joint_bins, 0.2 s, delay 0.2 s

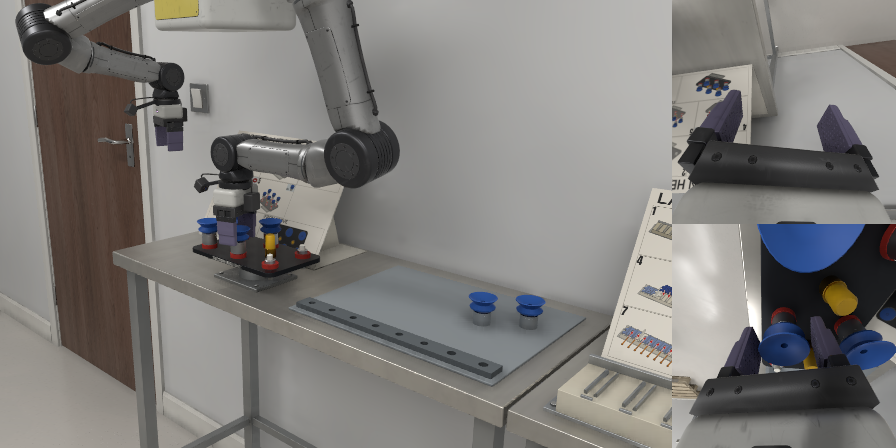R joints 16 15 -111 109 9 -90 -15, 20 0 102, 0 0 -100, 81 58 0, 61. L joints -66 18 39 130 44 -76 -16, 24 475 231, 0 0 -100, 0 100 0, 94. Torso joints 675. Base. Camera -477 -1253 489, 49 83 -26, 86 -50 1

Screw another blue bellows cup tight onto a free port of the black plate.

128 128 128 128 128 129 126 54 128 128 128 128 128 128 128 255 128 128 128 128
